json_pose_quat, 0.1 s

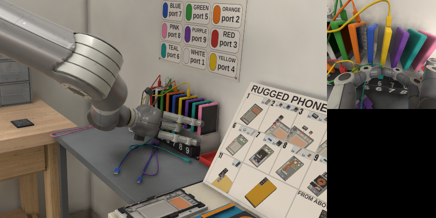R 735 -200 66, 90 -30 -31, -29 -95 8, 0, tips 0 -12 157, 30 120 161, 0 11 159, -30 122 159. Base. Camera -263 -810 473, 80 53 -29, 56 -83 4
{"arm": {"position": [0.735, -0.200, 0.066], "rotation": [0.118, 0.802, -0.098, 0.577], "gripper": 0.000, "thumb": [0.000, -0.012, 0.157], "index": [0.030, 0.120, 0.161], "middle": [0.000, 0.011, 0.159], "ring": [-0.030, 0.122, 0.159]}, "base": [0.000, 0.000, 0.000]}

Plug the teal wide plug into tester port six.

{"arm": {"position": [0.736, -0.200, 0.064], "rotation": [0.120, 0.803, -0.097, 0.576], "gripper": 0.011, "thumb": [0.000, -0.019, 0.158], "index": [0.030, 0.122, 0.159], "middle": [0.000, 0.015, 0.160], "ring": [-0.030, 0.124, 0.157]}}
